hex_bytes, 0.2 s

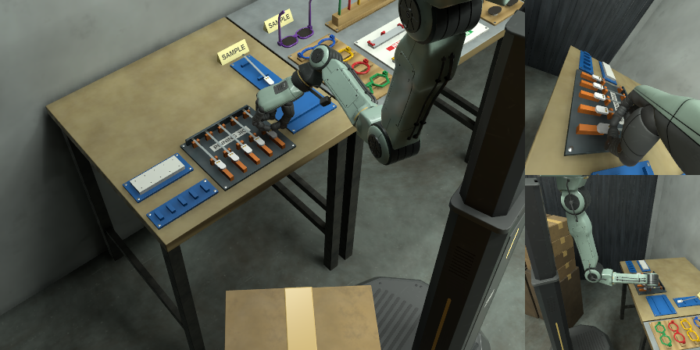R -39 1302 1310, -17 98 -3, -97 -17 -15, 0, tips 22 47 129, 25 64 131, 8 53 78, -13 51 69. Base. Camera 1324, -3 75 66, 100 5 0

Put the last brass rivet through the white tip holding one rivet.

800800800800800800FDF7FE7A88027F385980380080D8358007F284D800800800
